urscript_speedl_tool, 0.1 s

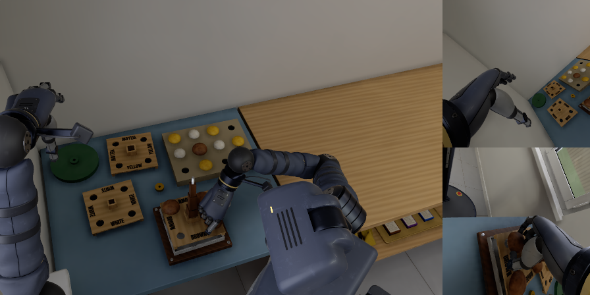R 48 1103 635, -19 98 9, -42 0 -91, 28, tips 16 17 108, 16 77 109, 6 45 63, -10 42 56, -22 42 51. L -272 605 541, -4 94 33, 10 34 -94, 96, tips 15 12 123, 21 -106 124, 4 -106 125, -13 -107 122, -28 -104 102. Base. Camera 1199, 5 77 64, 100 -7 0

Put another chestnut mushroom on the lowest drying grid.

speedl(in_tool([0.012, 0.005, 0.031, 0.00, 0.00, 0.00]), a=5) # right
rq_move(220) # right
set_thumb([0.000, 0.000, 0.000]) # right
set_index([0.000, 0.000, 0.000]) # right
set_middle([0.000, 0.000, 0.000]) # right
set_ring([0.000, 0.000, 0.000]) # right
set_little([0.000, 0.000, 0.000]) # right
speedl(in_tool([0.000, 0.000, 0.000, 0.00, 0.00, 0.00]), a=5) # left
rq_move(0) # left
set_thumb([0.000, 0.000, 0.000]) # left
set_index([0.000, 0.000, 0.000]) # left
set_middle([0.000, 0.000, 0.000]) # left
set_ring([0.000, 0.000, 0.000]) # left
set_little([0.000, 0.000, 0.000]) # left
set_base([0.000, 0.000, 0.00])
